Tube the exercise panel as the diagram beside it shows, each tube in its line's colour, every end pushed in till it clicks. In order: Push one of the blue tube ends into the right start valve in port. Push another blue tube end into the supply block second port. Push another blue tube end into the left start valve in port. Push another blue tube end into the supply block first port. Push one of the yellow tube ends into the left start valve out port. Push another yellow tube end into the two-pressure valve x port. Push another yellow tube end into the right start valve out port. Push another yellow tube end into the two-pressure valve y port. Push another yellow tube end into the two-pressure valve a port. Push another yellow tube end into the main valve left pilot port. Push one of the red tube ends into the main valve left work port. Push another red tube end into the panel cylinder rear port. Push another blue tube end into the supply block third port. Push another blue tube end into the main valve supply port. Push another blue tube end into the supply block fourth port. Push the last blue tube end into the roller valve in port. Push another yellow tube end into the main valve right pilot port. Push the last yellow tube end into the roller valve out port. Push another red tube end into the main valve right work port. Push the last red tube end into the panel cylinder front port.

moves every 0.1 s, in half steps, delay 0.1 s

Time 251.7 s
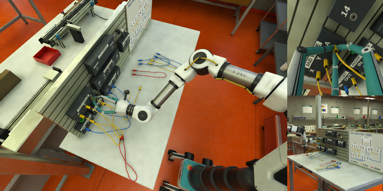C561 R436672341408513536512599495006t500492698i508505698m491506698e569624362

Rt500518492i476486488m523487489
Rt500507498i491495497m509495497
Rt500499500i501500500m499500500
Rt500499500
Rt500499500i501501500m499501500
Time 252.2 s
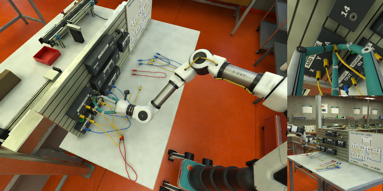C561 R436672341408513536512599495010t500490698i510506699m490506698e569624362

Rt500499500i501501500m499501500
Rt500495500i504503500m496503500
Rt500487500i509505500m491505500
Rt500489501i509505500m492504501
Rt500493501m494503501
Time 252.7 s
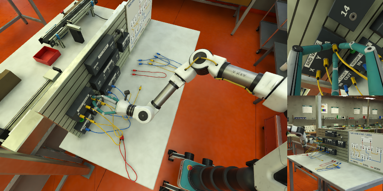C561 R436672340408513536512599495027t500480698i517510699m483510698e569624362

hold
R512490493
R525484490e510490511
R548474483500502500500e518482521
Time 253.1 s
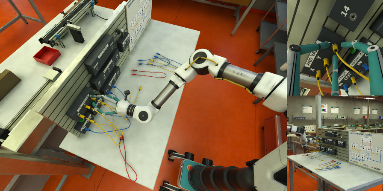C561 R437672340408513536512599495035t500476699i521512699m480512699e569624362

R571470478498506499500
R601486483490520496500
R620510493484536492500
R617534513479550489500
